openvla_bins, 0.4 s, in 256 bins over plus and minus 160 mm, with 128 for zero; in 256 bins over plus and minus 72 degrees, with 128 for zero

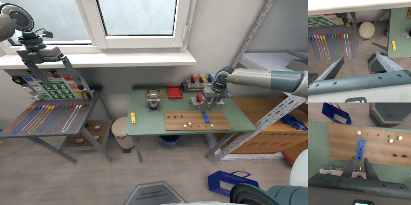R 358 42 705, 0 70 71, -100 -1 1, 36. L -460 -97 521, 0 71 71, 99 -8 9, 128. Base. Camera 592, 0 -71 -71

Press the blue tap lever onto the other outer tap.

128 131 131 128 128 128 71 128 128 128 128 128 128 255 128 128 128
